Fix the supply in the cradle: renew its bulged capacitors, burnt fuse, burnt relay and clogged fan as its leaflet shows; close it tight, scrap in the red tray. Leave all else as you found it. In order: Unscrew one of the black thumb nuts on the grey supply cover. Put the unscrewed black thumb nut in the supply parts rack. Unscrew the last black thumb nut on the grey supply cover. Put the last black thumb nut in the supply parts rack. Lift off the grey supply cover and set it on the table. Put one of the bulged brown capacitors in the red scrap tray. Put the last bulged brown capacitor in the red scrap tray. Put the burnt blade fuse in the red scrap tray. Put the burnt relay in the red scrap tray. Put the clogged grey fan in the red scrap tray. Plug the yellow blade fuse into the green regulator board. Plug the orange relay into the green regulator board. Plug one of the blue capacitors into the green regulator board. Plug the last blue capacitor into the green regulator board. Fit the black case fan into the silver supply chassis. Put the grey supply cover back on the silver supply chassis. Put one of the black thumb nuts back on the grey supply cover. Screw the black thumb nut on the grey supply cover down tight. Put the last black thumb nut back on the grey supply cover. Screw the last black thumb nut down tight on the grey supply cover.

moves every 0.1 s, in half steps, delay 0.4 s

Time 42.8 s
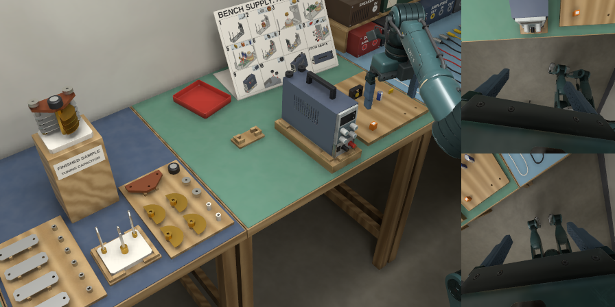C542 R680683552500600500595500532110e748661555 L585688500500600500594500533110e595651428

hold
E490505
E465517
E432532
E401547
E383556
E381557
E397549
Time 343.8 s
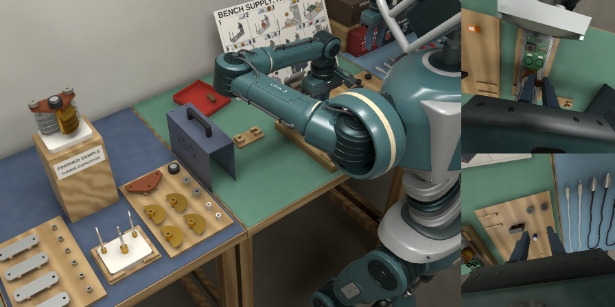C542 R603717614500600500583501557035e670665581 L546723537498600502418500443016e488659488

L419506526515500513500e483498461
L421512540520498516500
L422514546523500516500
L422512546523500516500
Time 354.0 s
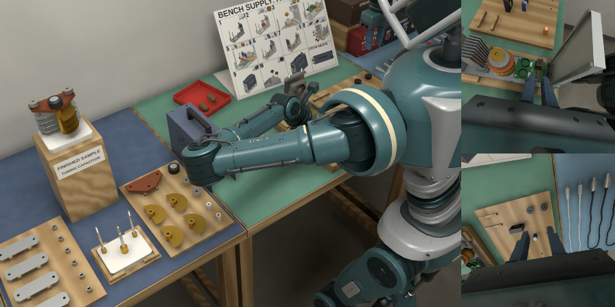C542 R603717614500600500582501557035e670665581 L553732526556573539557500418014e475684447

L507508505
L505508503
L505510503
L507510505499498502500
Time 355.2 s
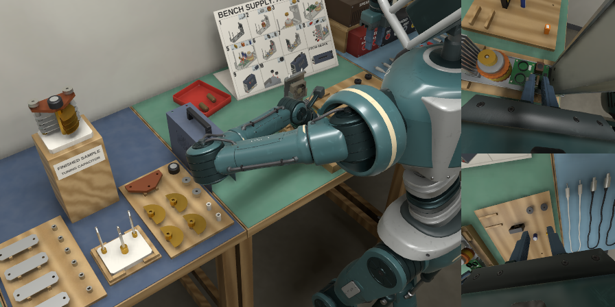C542 R603717614500600500583501556035e670665581 L557738528556574539557500418014e477689452

hold
hold
hold
hold
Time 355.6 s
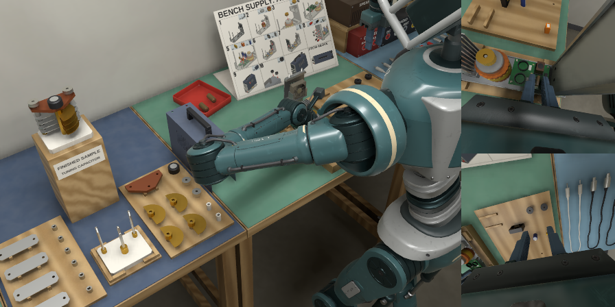C542 R603717614500600500583501557035e670665581 L557739528556573539557500418010e477689452

hold
L500498500
hold
L500494500
hold
L500494500
L500492500
hold
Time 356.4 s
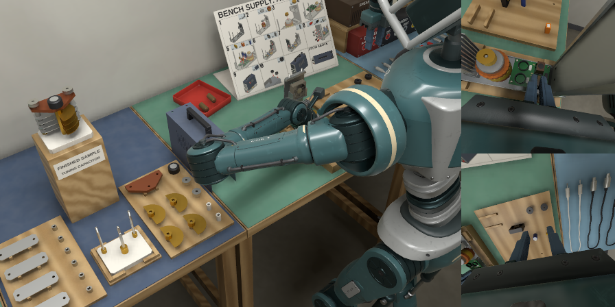C542 R603717614500600500582501557035e670665581 L557739528556574538557499418004e477689452

L500490500
L500488500
L500490500
L501498498
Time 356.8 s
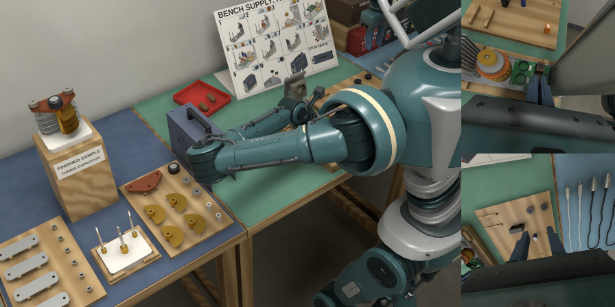C542 R603717614500600500583501557035e670665581 L557738528555574539558500418004e477688452

L500498500
L500496500
L500494500
L500492500
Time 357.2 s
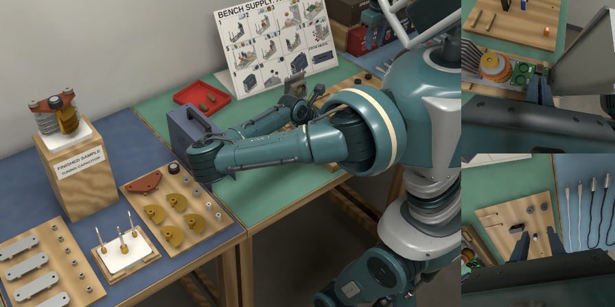C542 R603717614500600500583501557035e670665581 L557736528556573539557500418004e477688452

L500492500
L500492500
L500490500
L500490500
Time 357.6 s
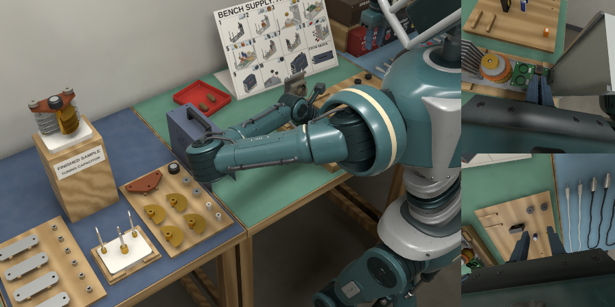C542 R603717614500600500583501557035e670665581 L557735529556573539557500418004e477687452

L500492500
L500494500
hold
hold
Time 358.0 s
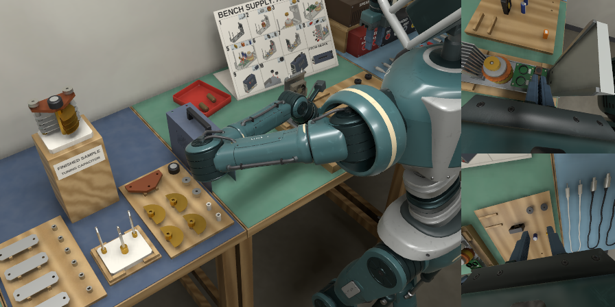C542 R603717614500600500583501557035e670665581 L557733529556574539558500418004e476686452

Re500510500 L492494497e496504495
L486488493499502502500
L476482489
L467480484499504502500
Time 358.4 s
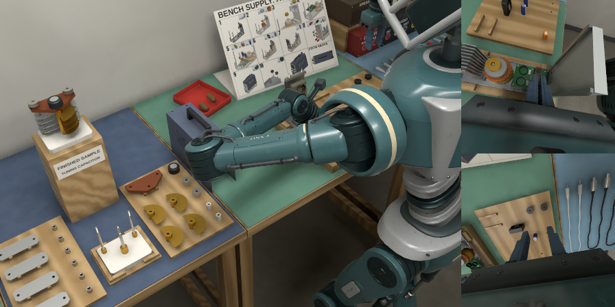C542 R603717614500600500583501557035e670665581 L557732529556574539558500418004e476686452

L459478479498504503500
L453476480497506508500
L451482490495512514500
L451488500494518520500
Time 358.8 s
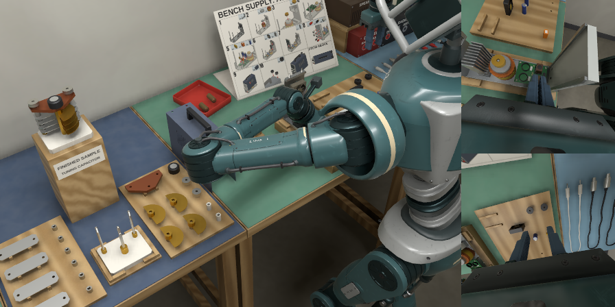C542 R603717614500600500583501556035e670666581 L552728526555574537556500417004e475684447

L453492509491522523500
L454492514492524526500
L453494519492524526500
L452494520492524526500
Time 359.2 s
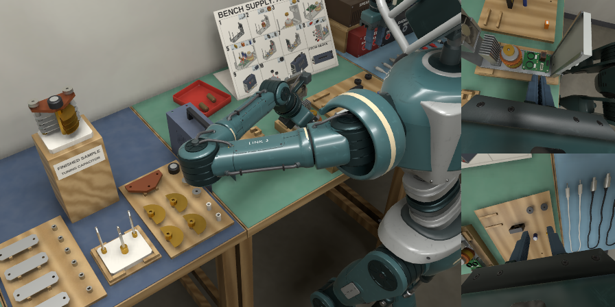C542 R603717614500600500583501556035e670666581 L542724524551581530549502413004e474679443

L452494520493524527500e504474544
L455494520493524527500
L455494520492524529500
L453494519492524529500
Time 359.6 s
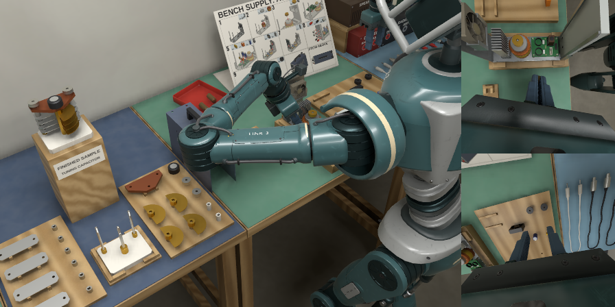C542 R603717614500600500583500557035e670666581 L531723527539591516531504405004e474675452

L453494519492524526500
L456496518495524525500
L457500526499526526500
L458504532505528525500
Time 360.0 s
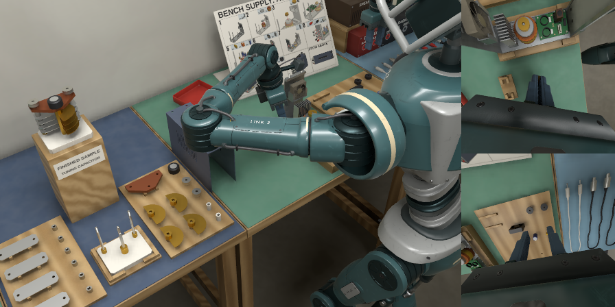C542 R603717614500600500582500557035e670666581 L521721532521598506512503401004e475670462

L459508538508528523500
L460510540511526522500
L460510540511526522500e505490513
L459508538511528522500
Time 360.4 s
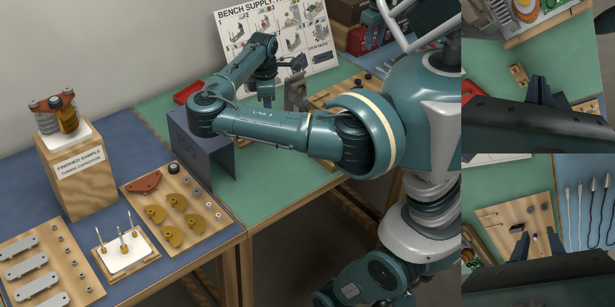C542 R603717614500600500583501557035e670666581 L511721537502600502491502400004e477667469

L461506539510528524500
L461508539510528524500
L462508537510528521500
L462508537510526521500
